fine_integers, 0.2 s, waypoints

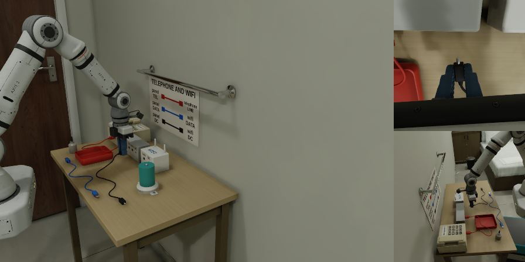R 507 209 61, -1 0 -100, 34 -94 0, 14. Base. Camera 327 -1073 598, 35 88 -33, 93 -37 1
50726,20879,6087,30909,5471,-140,1406,0,0,0

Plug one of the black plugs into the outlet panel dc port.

52695,21647,4863,31139,3982,-144,0,-12,1,0
